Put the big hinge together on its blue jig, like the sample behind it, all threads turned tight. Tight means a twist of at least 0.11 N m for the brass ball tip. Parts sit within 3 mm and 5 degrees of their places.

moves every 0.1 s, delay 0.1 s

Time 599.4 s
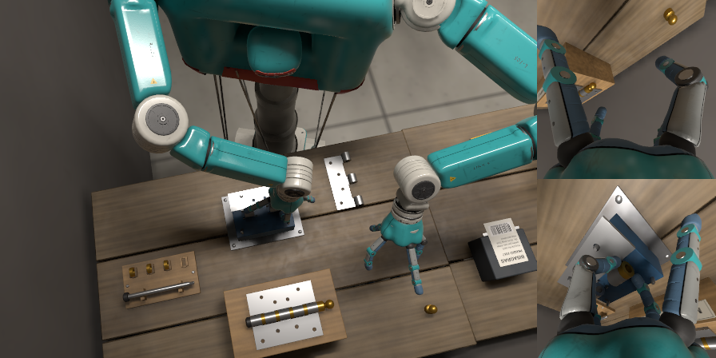C571 R507751322488599499519502402028t500480622i585500618m500521623r412500616e449668337 L567723283496582443596518520098t500556623i594500610m500444623r406500610e633658338

Ri504500497r494500495
Rt500495501i504500497r494500495
R500494501r494500495
R499484501i503500497r495500495
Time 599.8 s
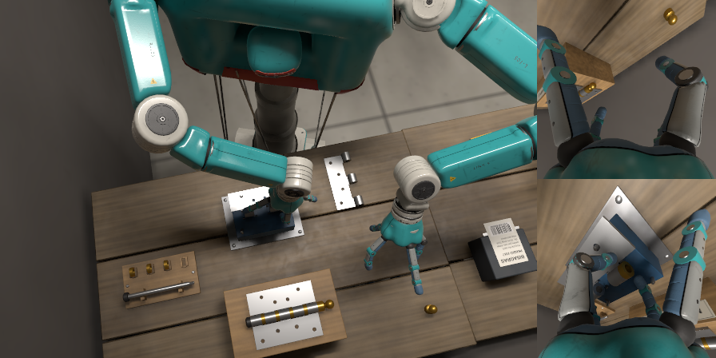C571 R507751322488599500519502402038t500474623i590500614m500525623r409500613e449668337 L567723283496582443596518520098t500556623i594500610m500444623r406500610e633658338

R491478497t500502500i503500497r497500497
R477479491500500498500t500504500i503500497r498500498
R463484485500500497500r497500497
R454492481500500497500e455489497
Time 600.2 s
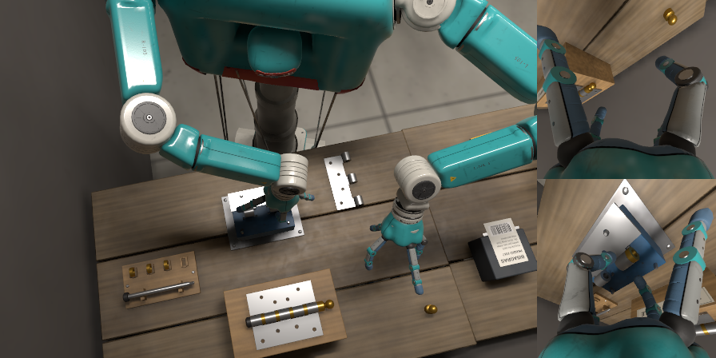C571 R502743320489599499519502402038t500473623i591500613m500525623r406500611e443663335 L567723284496582443596518520098t500556623i594500610m500444623r406500610e633658338

R451498480501500497500e454492501
R450499481501500497500e455495504
R449499481501500496500e455496507
R449499480500500496500
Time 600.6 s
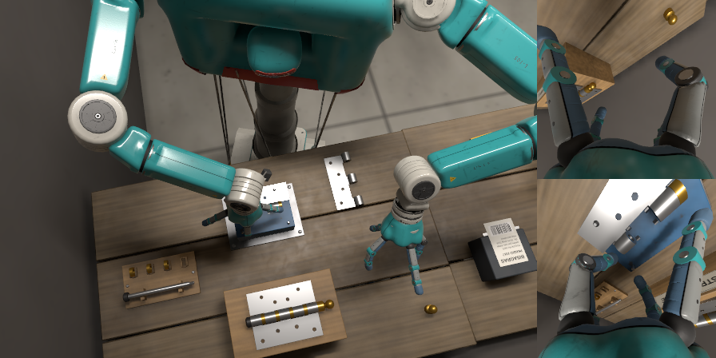C571 R482742311494600500519501402036t500475623i591500613m500525623r406500611e423659335 L567723283496582443596518520098t500556623i594500610m500444623r406500610e633658338

R449499480500500497500
R450498480501500497500
R450498481501500497500
R449499480500500497500
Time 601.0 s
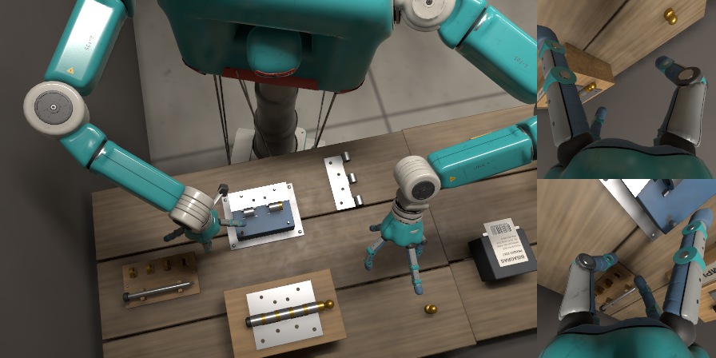C571 R459742302500600501519501402036t500475623i591500613m500525623r406500611e406658340 L567723283496582443596518520098t500556623i594500610m500444623r406500610e633658338

R449499480500500497500
R449498480501500497500
R450498481501500496500e486501508
R450499481500500496500
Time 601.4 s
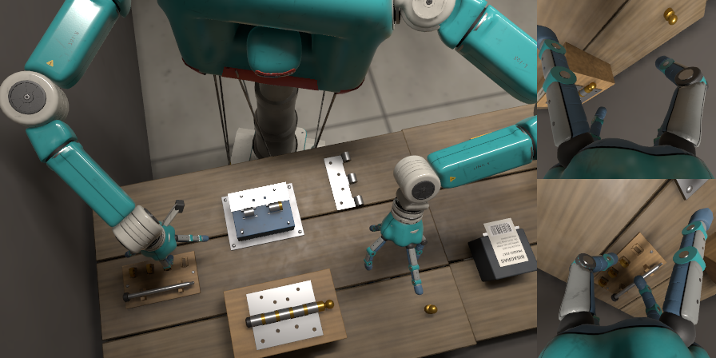C571 R437741293505600502519501402036t500475623i591500613m500525623r406500611e395659346 L567723283496582443596518520098t500556623i594500610m500444623r406500610e633658338

R451501481500500497500
R455505483500500498500
R466513487500500498500
R482523493
